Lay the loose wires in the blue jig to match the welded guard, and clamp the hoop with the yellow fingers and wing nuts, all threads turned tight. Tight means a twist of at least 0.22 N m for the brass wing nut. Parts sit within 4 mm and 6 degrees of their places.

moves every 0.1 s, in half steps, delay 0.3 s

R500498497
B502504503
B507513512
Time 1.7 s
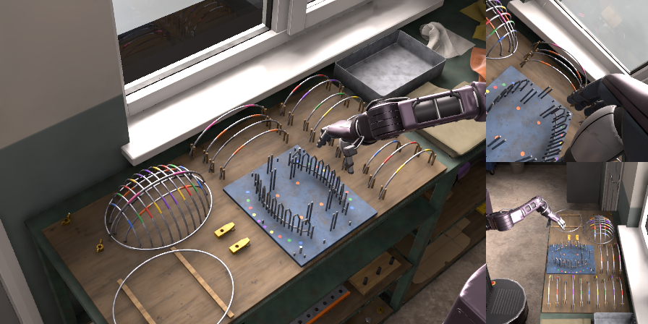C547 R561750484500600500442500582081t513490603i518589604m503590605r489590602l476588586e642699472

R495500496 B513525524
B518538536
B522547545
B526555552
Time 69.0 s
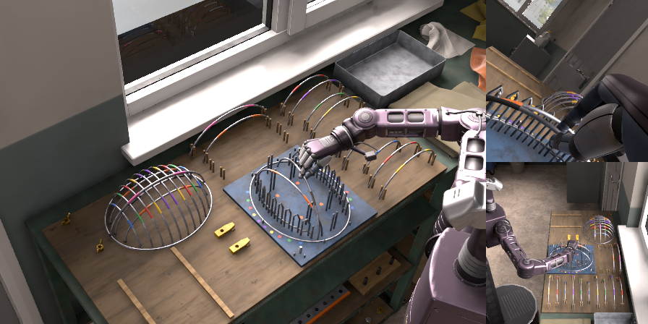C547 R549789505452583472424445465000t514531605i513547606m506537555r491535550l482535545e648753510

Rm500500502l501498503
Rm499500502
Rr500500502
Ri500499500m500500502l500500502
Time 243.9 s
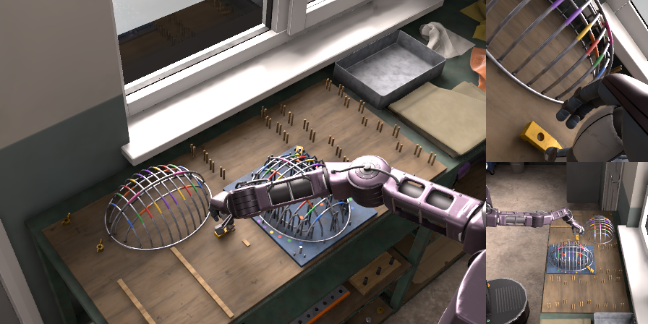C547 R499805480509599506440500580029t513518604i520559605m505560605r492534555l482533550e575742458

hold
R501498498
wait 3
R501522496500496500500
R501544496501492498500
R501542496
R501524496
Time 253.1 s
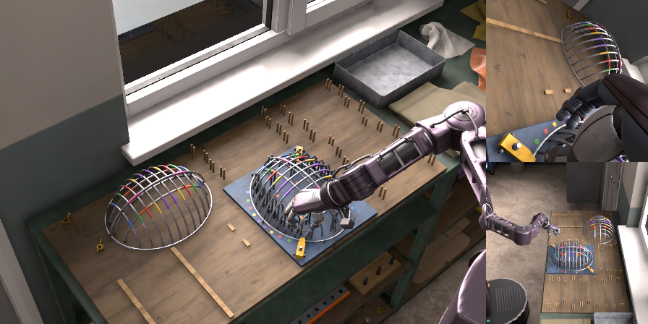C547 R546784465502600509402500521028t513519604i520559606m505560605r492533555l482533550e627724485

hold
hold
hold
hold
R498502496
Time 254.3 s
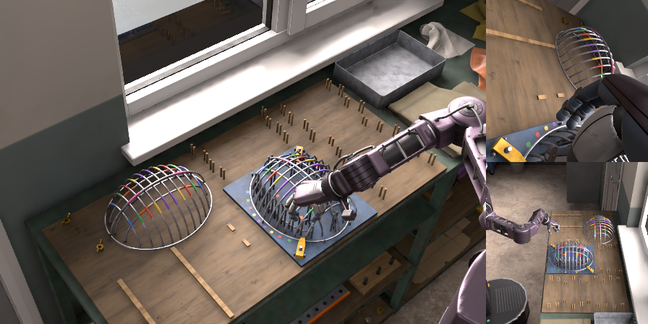C547 R545780465502600509402500521028t513519604i520559606m505560605r492533555l482533550e627723485

R490502500 B536523500
B545528500
B551532499
B556534499
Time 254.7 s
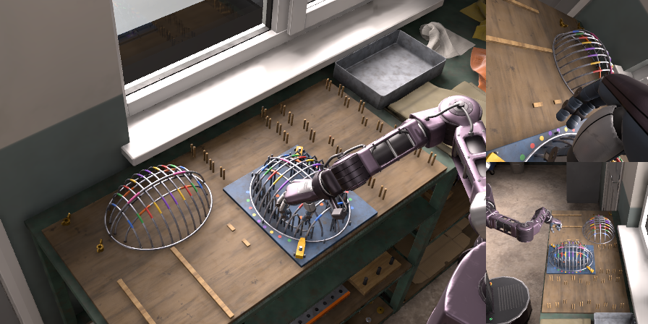C547 R535780466502600509402500521028t513519604i520559606m505560605r492533555l482533550e616723486

B557535499
B556534500
B553533500
B548530500
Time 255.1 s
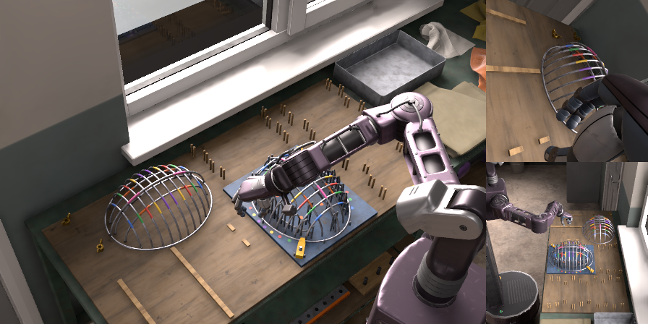C547 R508780468502600509402500522028t513519604i520559606m505560605r492533555l482533550e590723488

B541526500
B533520500
B523514500
B512507500
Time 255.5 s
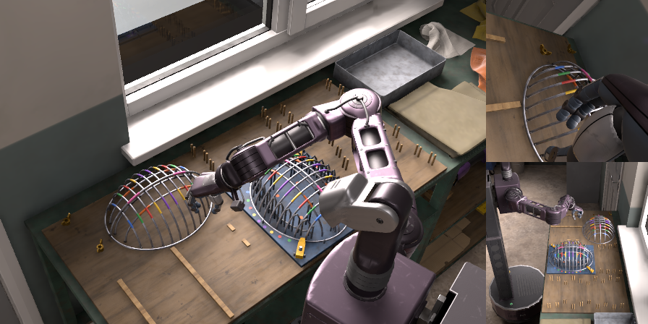C547 R484780470503600509402501522028t513519604i520559606m505560605r492533555l482533550e566723490

hold
hold
hold
hold
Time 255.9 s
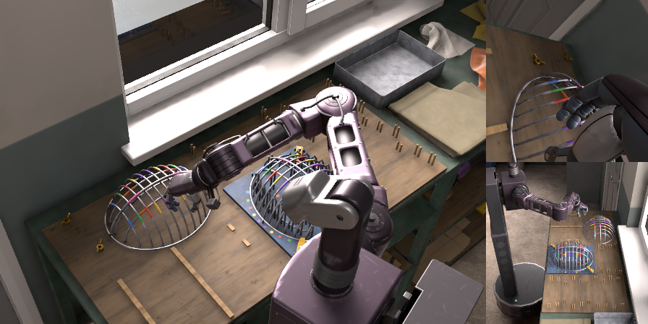C547 R476780471503600509402501522028t513519604i520559606m505560605r492533555l482533550e559723491

hold
hold
hold
hold
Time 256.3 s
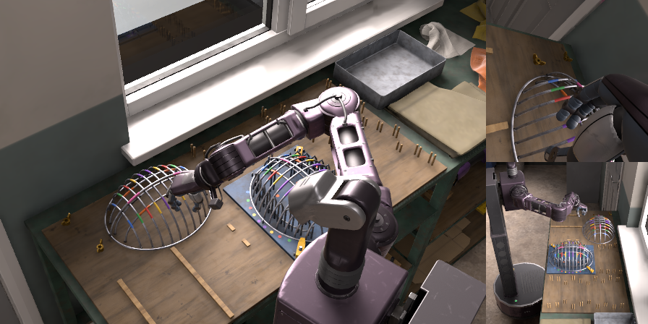C547 R477780471502600509402501522028t513519604i520559606m505560605r492533555l482533550e559723491

Rt500498500i500503500m500499500
Rt500491502i499511502m500489493
Rt500481501i497521501m499482480
Rt500475499i496524498m500479467
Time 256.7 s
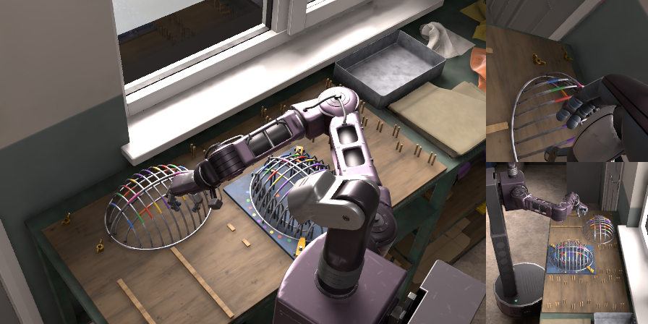C547 R477780471502600509402500522028t513519604i520560606m505560605r492533555l482533550e559723491

Rt500479497i495518496m502489468
Ri495509497
Rm500500491
Rm500500496
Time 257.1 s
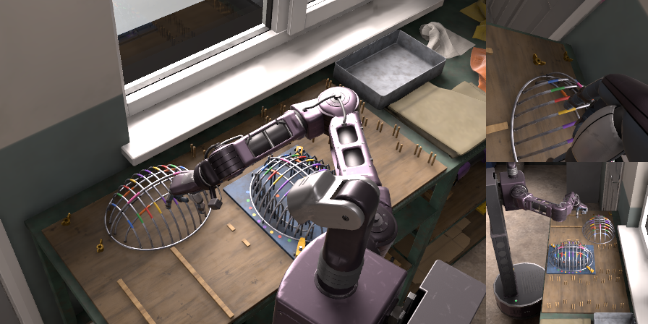C547 R477780471502600509402500522054t513494605i516586605m505537572r492533555l482533550e559723491

hold
R498500496t500505501i500495501
R481498495t500517502i500483502
R458498494497498500500
R425498493497496500500t500513500i500487500
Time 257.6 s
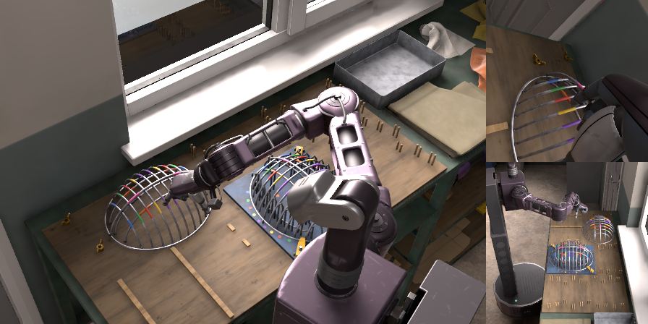C547 R477780471502600509402500522061t513490603i512589604m505537562r492533555l482533550e559723491

R398500488496494502500t500510500i500490500
R379498486496492502500t500512500i500489500
R372498485493492502500t500504500i500498500e392498465
R369498485495492503500t501508499i501494499m500499499r500501499l500500499
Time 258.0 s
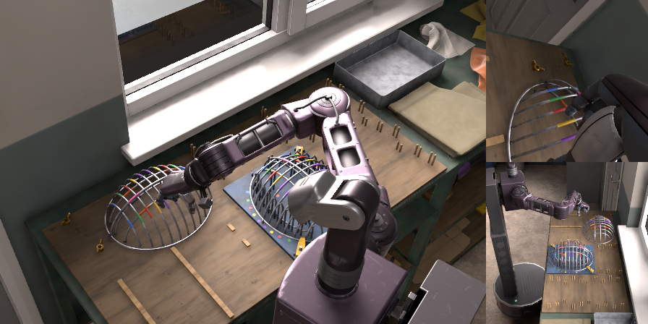C547 R467780470502600507402501520034t513507605i512570605m505537562r492533555l482533550e547723489

R369500485495494503500t500503500i500496500m500499500r500500501l500500501
R382524486495494503500t500503500r500500501l500500501
R401554488t500502500i500498500
R438588493500496503500i500499500
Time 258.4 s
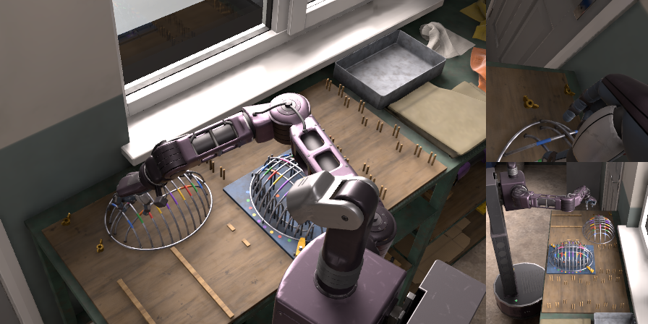C547 R441780468502600503401501514021t513516604i513562605m505537562r492534555l482533549e525724480

R473606496500498503500
R496596499
R503574500e491540485
R501540498
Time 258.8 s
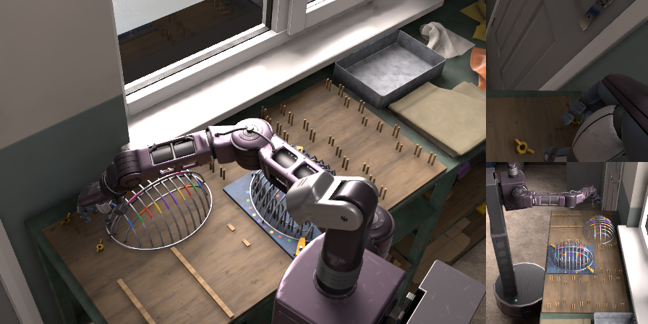C547 R424792466501600500401501511017t513519604i513560605m505536562r492534556l482533550e512736471

R500516497
hold
hold
hold
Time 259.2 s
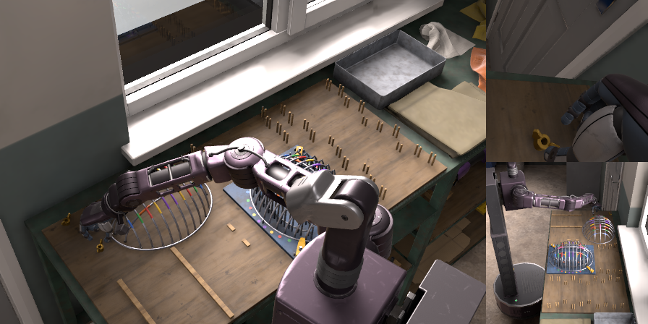C547 R424805466500600500401500511016t513519604i513560606m505536562r492534556l482533550e511741469

hold
hold
R501498498
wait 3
R501522496
R501544496
R501544496
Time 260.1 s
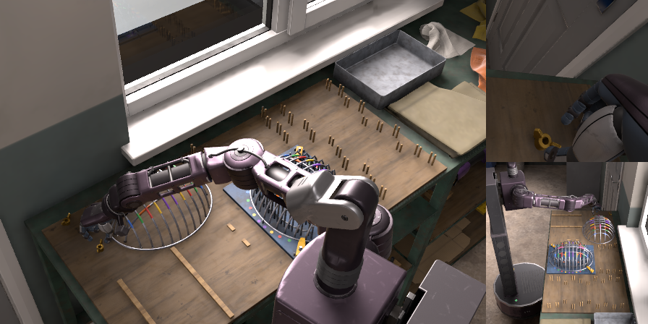C547 R424805466500600500401500511016t513519604i513560606m505536562r492534556l482533550e511741469

R501524496
R501510496
hold
hold
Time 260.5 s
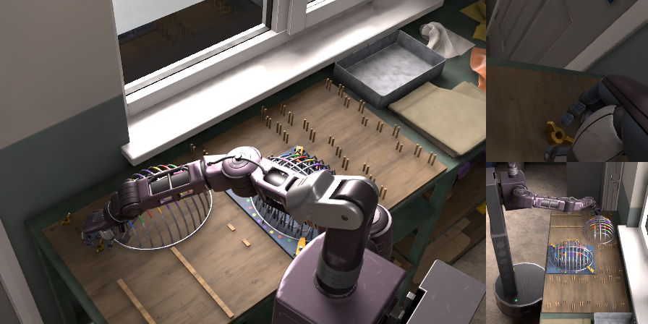C547 R424813466500600500401500511016t513519604i513560606m505536562r492534556l482533550e510746467

hold
Rt500504500i500494500
hold
Rt499504500i500494500
Rt499504500i500494500
Ri500494500
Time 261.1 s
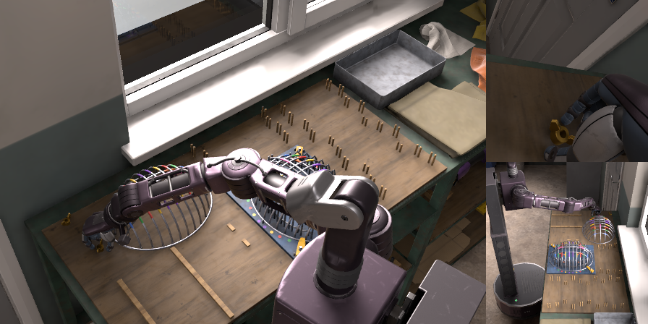C547 R424813466500600500401500511013t513521604i513557606m505536562r492534556l482533550e510746466

R501500498t500504500i501493500
Rt500501500i500496499
Rt501506498i501493497m500501499r500500498l500500498
Rt501507498i501493497m500500497
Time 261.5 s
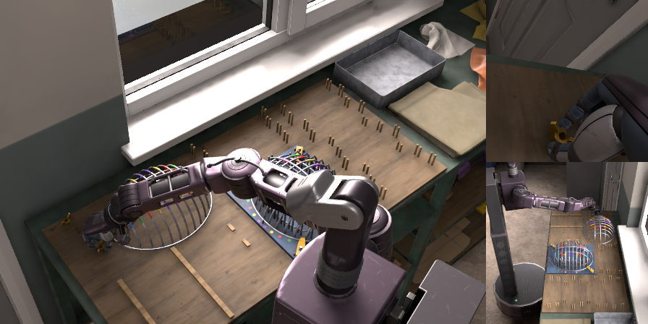C547 R424813466500600500401500511007t512524605i513551606m505536562r492534556l482533550e510746466

Rt501510498i501492498r500500497
R500490497m500500497l501500498
R500474497m500500497r500500498
R500462497r500500498l501500498
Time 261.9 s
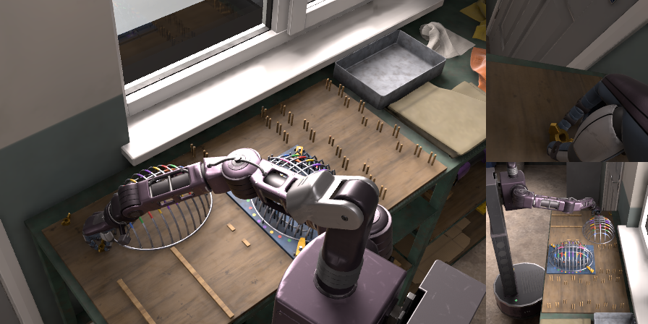C547 R424813466500600500401500511006t513525604i513549605m505537560r492534554l482533549e510746466

R500458497t500508498i501491497m500500497r500500498l500500498
R500466497
Rr500501498
hold
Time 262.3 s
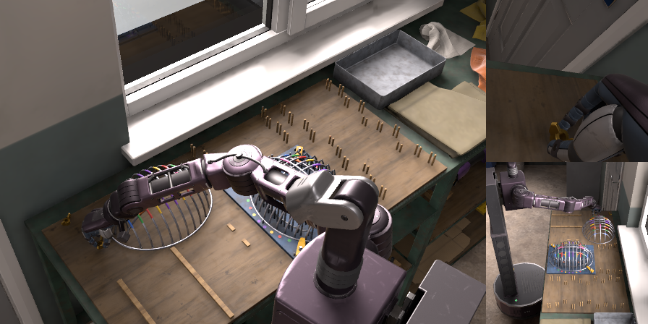C547 R424808466500600500401500511005t513526605i513550606m505537557r492534551l483533547e511743468

hold
R501472496m500501499r499501499l500501499
R501442496e503462513
R501408498t501509497e509442518
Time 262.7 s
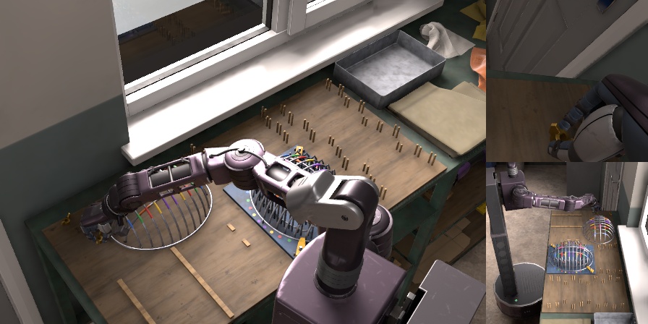C547 R424805466500600500401500511005t512526605i513549606m506537555r492534550l482533545e511742469

R503392497r500501499l500501499e510436516
R500398497i502491497
R501426496t502510497i502489496m500500499l500501499
R500460497t502511497r500500499
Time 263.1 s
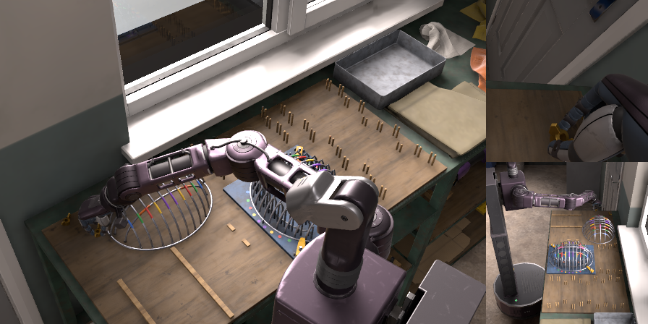C547 R424793466500600500401500511005t512526605i513549606m506538554r491535549l482534545e513732472

Rm500500499
Rm500500499l500500499
Rr500501499
R501498496
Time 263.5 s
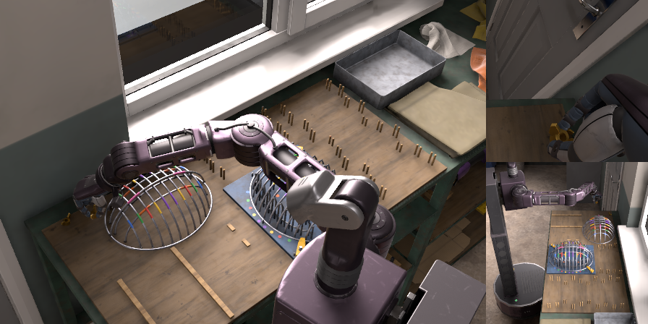C547 R424780466500600500401500511005t513526604i514549606m506538554r492536548l482535544e514727473

B496502496
B486507483
B472514465
B460520449
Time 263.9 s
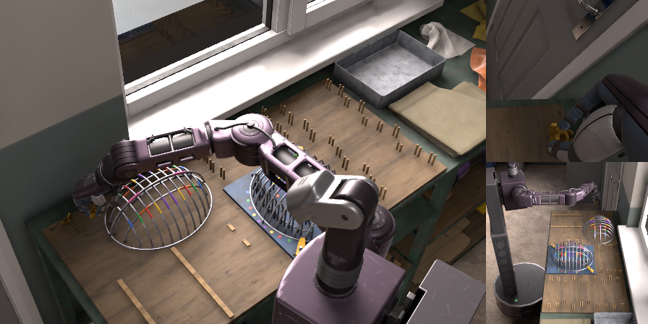C547 R425780466500600500401500512005t513526604i514549606m506538553r492536547l481535543e514727472

B452524440
B452525440
B456523445
B466517457
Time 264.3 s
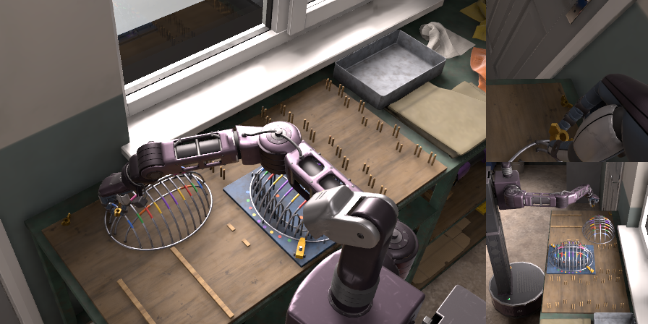C547 R446779466500600500403500524005t513526604i514549606m506538553r492536547l481535543e535726462

B481509475
hold
hold
hold
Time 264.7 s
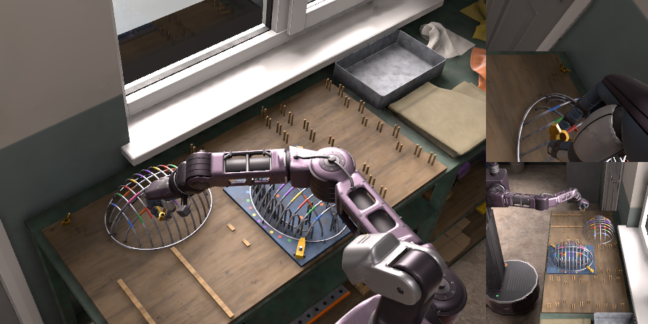C547 R466779464500600501407499537005t513526604i514549606m506538553r492536547l481535543e554727449

hold
hold
hold
hold
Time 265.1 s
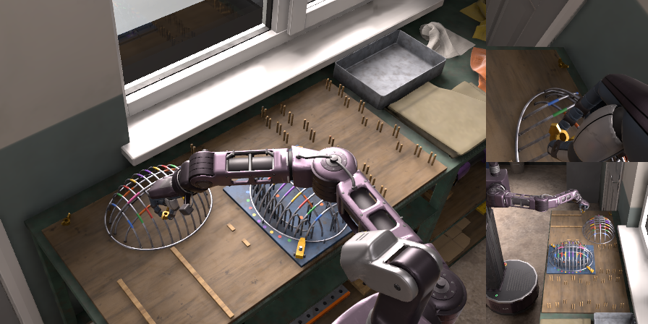C547 R465780466500600500407500537005t513526604i514549606m506538553r492536547l481535543e553727449

hold
hold
hold
R522502495500506500500
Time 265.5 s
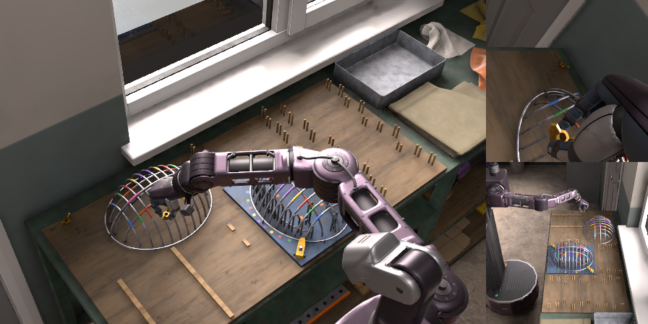C547 R465780465500600500407500537005t513526604i514549606m506538553r492536547l481535543e554727449

R547508497500512500500
R579514498500520500500t502512496
R603520497500526500500t503513496i502488496
R620524496501530498500t502513496
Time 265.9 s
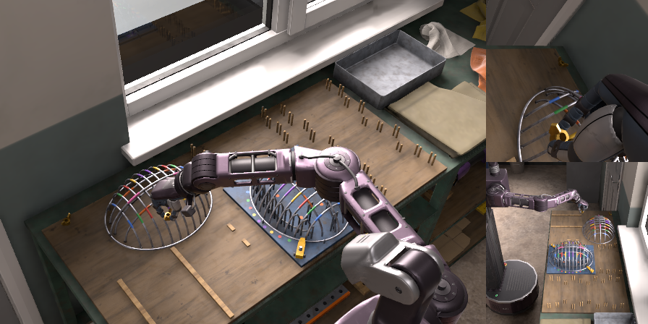C547 R469781465500600500408500540005t513526604i514549606m506538553r492536547l481535543e558726451

R624526494501530498500
R627526494501532498500e608506511
R629526495500532500500e608506504
R628524496500532500500
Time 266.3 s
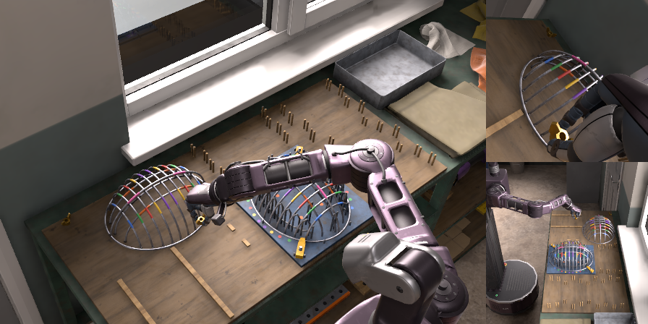C547 R492785465500600501418499557005t514526604i514549606m506538553r492536547l481535543e578727456

R626526495501532498500
R629526495501532498500
R626528495500532497500
R618534496500530497500
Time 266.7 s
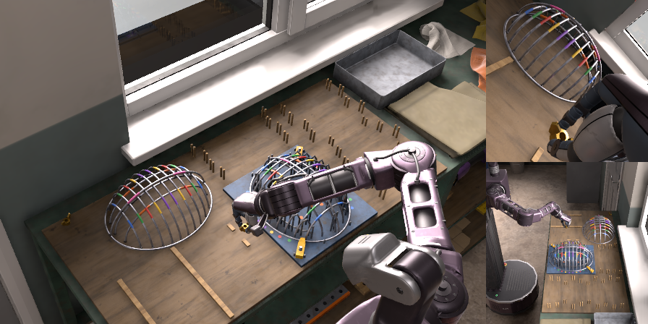C547 R517790464499600502432498574005t514526604i514549606m506538553r492536547l481535543e599729455

R602542496500526497500
R568548496501516498500
R535546498500508500500e519510490
R510530498
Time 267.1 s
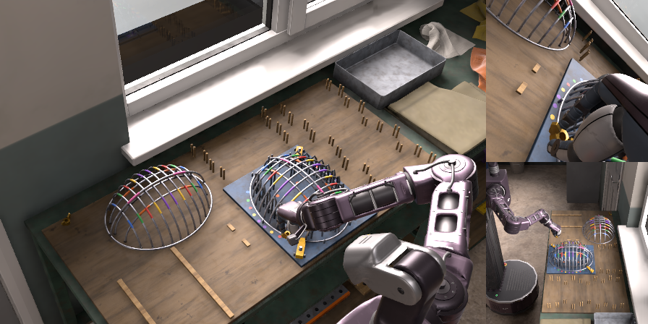C547 R541797464500600502449498586005t514526604i514549606m506538553r492536547l481535543e618733450

hold
R498502499
hold
hold
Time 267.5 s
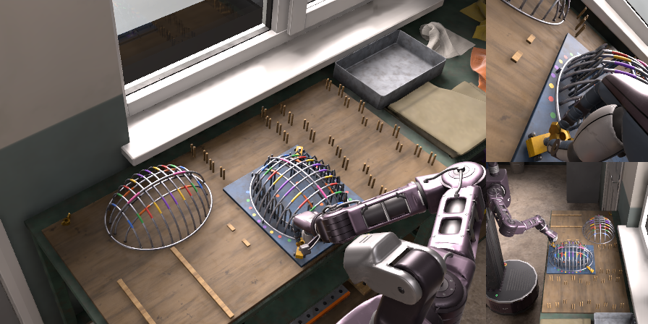C547 R545803464500600502452498587005t514526604i514549606m506538553r492536547l481535543e620734448

hold
hold
R497500500
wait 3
R498498496501502498500
R497500495503502497500
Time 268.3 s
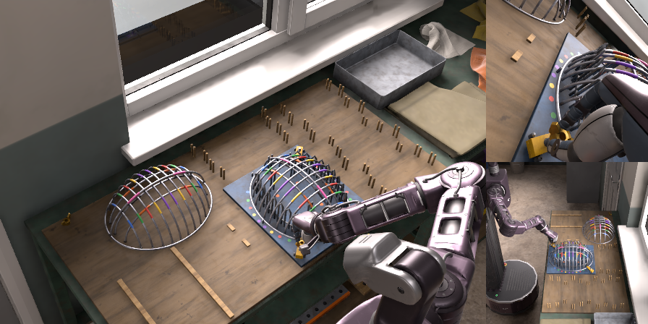C547 R545803464500600502452498587005t514526604i514549606m506538553r492536547l481535543e620734448

hold
R497502497
R498504499
R500506497
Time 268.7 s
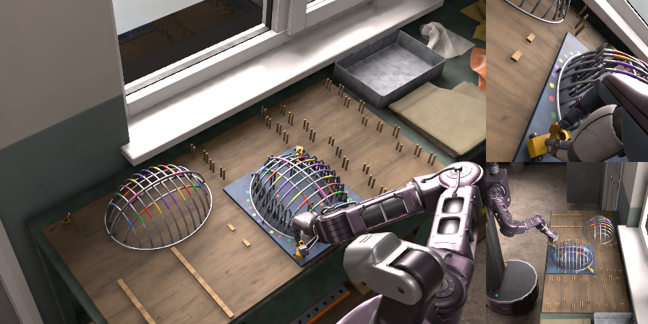C547 R545804464501600503452498588005t514526604i514549606m506538553r492536547l481535543e619735449

R500508497
R500508497
R498508499
R498506499
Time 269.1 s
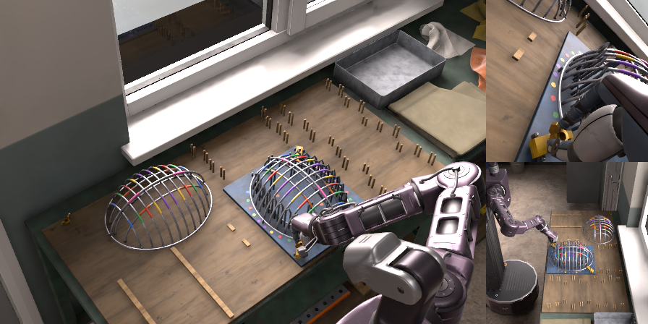C547 R545805464501600503452498588005t514526604i514549606m506538553r492536547l481535543e618735449

hold
hold
hold
R503498497497500500500t501506499i501493498
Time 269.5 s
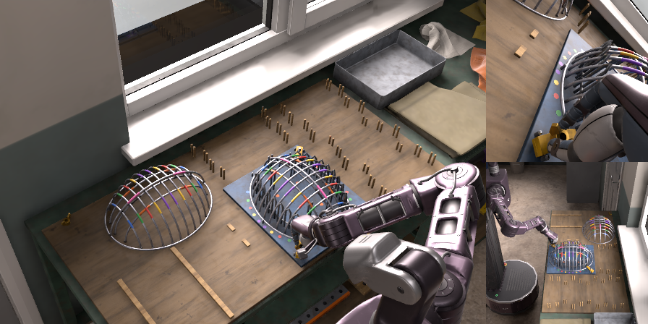C547 R545806464501600503452498588004t514527604i514549606m506538553r492536547l481535543e618736449

R503496497495494503500t499500500i500499500
R494494495496472502500t500498500i500502500
R484494494497448500500t500496500i500503500
R471496494498426499500t500489500i500512499m500500502r500500501l500500501
R467498496498416499500i499514499m500499504r500497503l501498502
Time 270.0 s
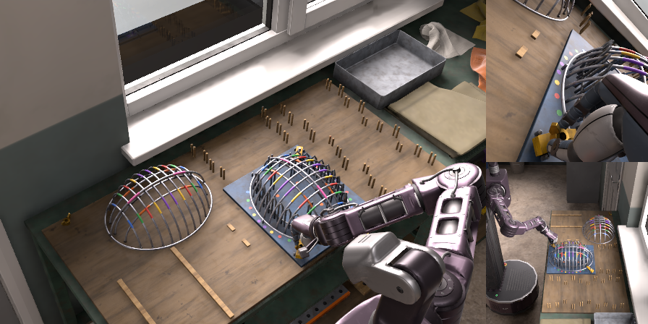C547 R545806463500600501446500584006t514525604i514550606m506538553r492536547l481535543e620735448

R466498498500414500500t499493500i499510499m500500505r500499504l501498504e487468510
R470498499499418502500m500500505r500498504l500499503e466456519
R476498501499426502500m500500505r500499505l500500502
R483496504502438501500l500500503e466476513
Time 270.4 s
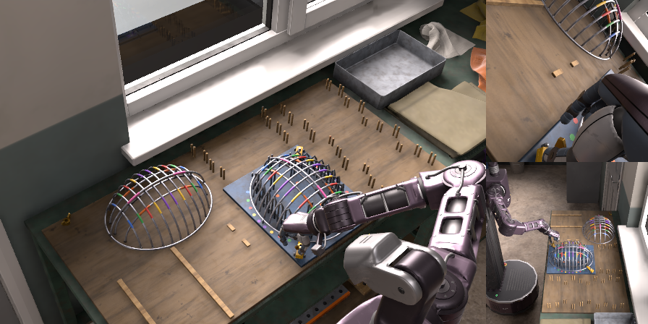C547 R539806463501600500410501544022t513516604i513563605m506537557r492534549l482533545e620731449

R488498508502446501500t498503500m500499503r500501503e485510506
R492498509500452500500t495505499r500500502
R499498514500470500500t491505499l500500501
R506498518t489504499
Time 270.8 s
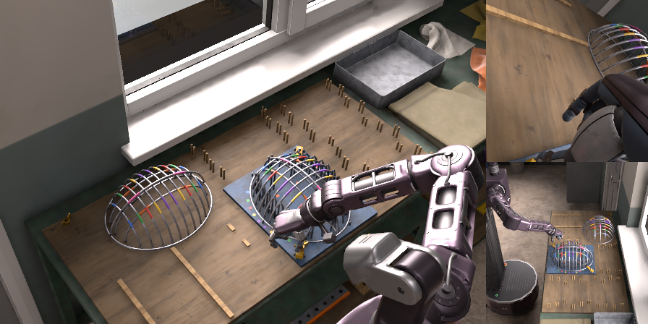C547 R536805463501600500400501501026t520512605i513564605m506537562r492534554l482533548e613726451

R516500516500498500500t492501500l501500501
R524502509
R526502503t496497500
R525502495t498495501
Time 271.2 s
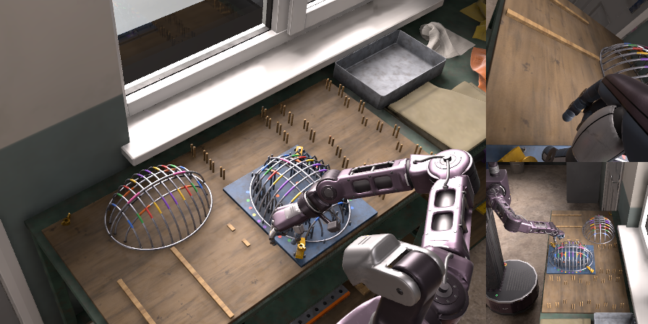C547 R536805466500600500401500489018t512519604i513564605m506536563r492533556l482533550e614729451

R523502485t500494501
R518500478t502493501
R513500475t504494501
R504500473t505495501
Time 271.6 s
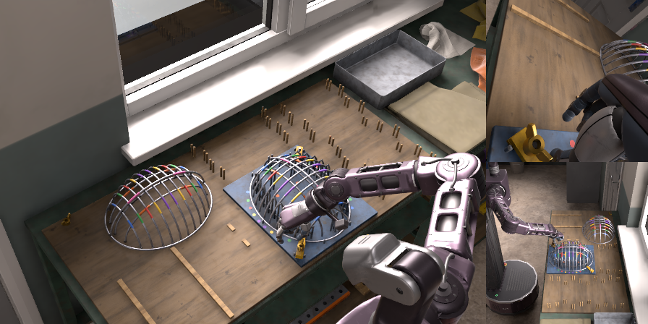C547 R541805467500600500401500489019t507518604i513564605m506536563r492533556l482533550e618730450

R497500472t506496500
R490498474t506497500
R482498478t507499500
R477500484t507502500
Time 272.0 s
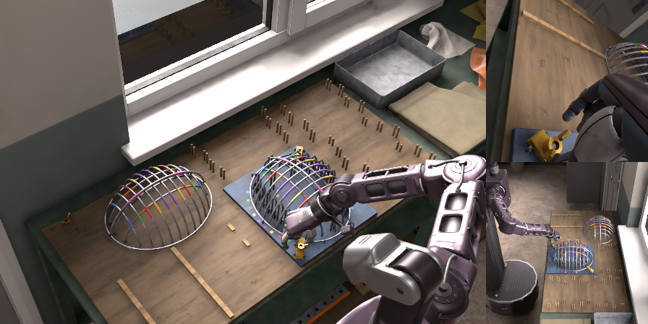C547 R543805462500600500401500488025t508513605i513564605m506536563r492533556l483533550e620729449

R472500490t507504500
R473498498t505506500
R474498507t503508500
R477498512t501509500
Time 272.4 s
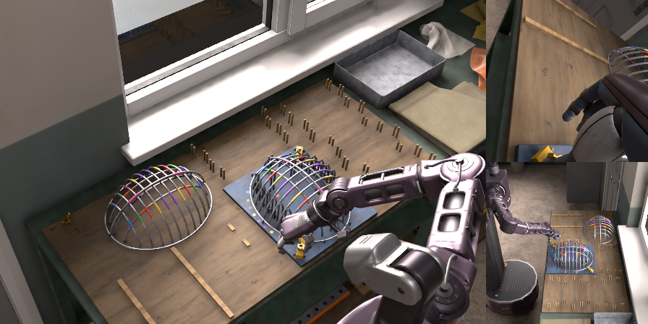C547 R539806459500600500401500488029t513508605i513564605m506536563r492533556l483533550e618729450

R482498519t499510500
R489498522t498509499
R498498527t496508499
R507500524t495506499
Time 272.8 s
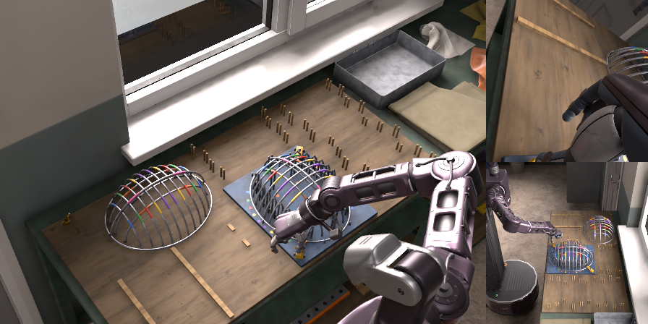C547 R536806461501600500401501489025t518512605i513564605m506536563r492533556l483533550e614730451

R513498521t493503499
R519500515t492500500
R524500509t492497500
R524500499t493495501
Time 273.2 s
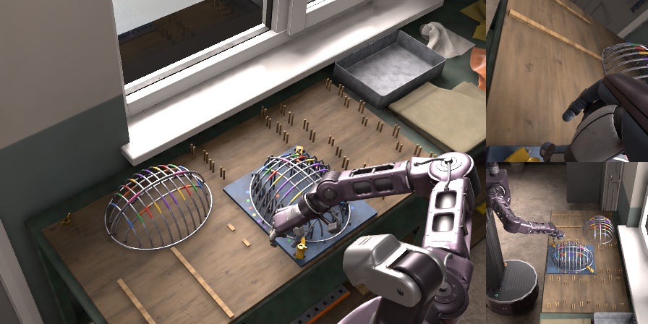C547 R537805466500600500401500489016t517521604i513564605m506536563r492533556l483533550e614731451

R523500491t494493501
R518502484t496491501
R515502479t499490501
R508500475t501489501e508492496
